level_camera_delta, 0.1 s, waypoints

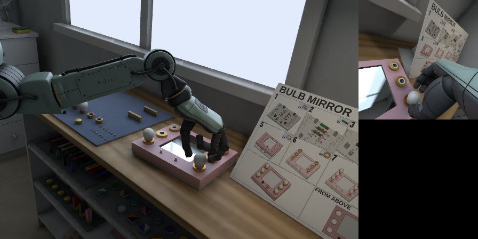R 93 409 672, 0 100 1, 100 0 -10, 40, tips 19 27 149, 30 85 150, 8 86 150, -13 49 79. Base. Camera 498, 4 43 90, 100 -9 0

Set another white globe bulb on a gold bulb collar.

R457464537500504500508t500496500i500504500m500503500r500500500 B500500500
